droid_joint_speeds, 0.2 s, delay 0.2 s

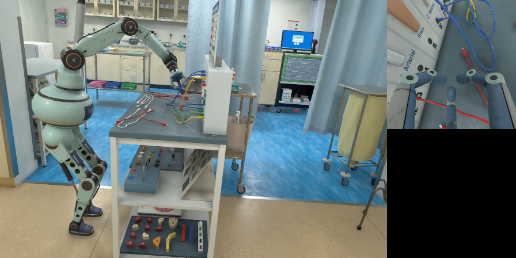R joints -29 46 78 -62 66 -86, 607 133 959, 40 -66 -64, -71 21 -67, 21, tips 0 -19 133, 16 10 132, -16 9 132. Torso joints 274. Base. Camera 658 -1708 1336, 2 94 -33, 100 0 7

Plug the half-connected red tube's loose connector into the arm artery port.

[0.34, -0.14, 0.21, 0.36, -0.46, 0.54, 0.85, 0.000, 0.000, 0.000, 0.000, 0.000, 0.000, 0.000, 0.000, 0.000, 0.000, 0.000, 0.000, 0.00]
